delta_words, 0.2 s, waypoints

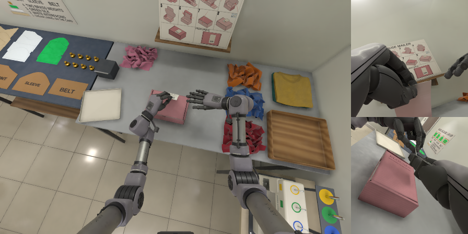R 149 712 328, -27 96 12, -87 -29 39, 29, tips 56 104 74, 30 143 97, 5 153 102, -20 145 98, -44 122 85. L -31 664 366, 66 46 59, -13 85 -51, 0, tips 15 -42 123, 21 -52 124, 5 -52 124, -12 -43 55, -28 -40 51. Base. Head 0 69. Camera 1654, 0 93 36, 100 0 0

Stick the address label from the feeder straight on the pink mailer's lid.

R right 0 close 1i500499500r500500500l500499500 L right 1 down 18 near 4 ccw 1t502485494i499512494m500507496r500500500l500500499 B500500500 E499500
